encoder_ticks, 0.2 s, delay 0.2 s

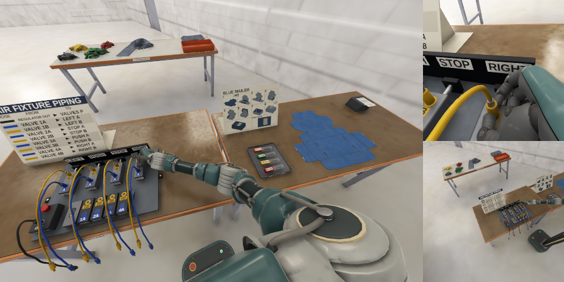R joints 40 5 -62 63 9 -29 91, 636 174 909, 14 69 -71, 99 -16 4, 2, tips 23 35 105, 19 59 106, 6 43 68, -10 40 61, -20 36 57. Torso joints 846. Base. Head -23 50. Camera 121 -33 1563, 59 -25 -77, -39 -92 0
2503,2109,1339,2762,2154,1722,3083,2,23,35,105,19,59,106,6,43,68,-10,40,61,-20,36,57,846,0,0,2048,1788,2622

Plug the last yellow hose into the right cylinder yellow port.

2499,2106,1336,2750,2157,1720,3081,0,21,49,98,21,45,99,6,43,68,-10,40,60,-20,35,57,845,0,0,2048,1789,2620
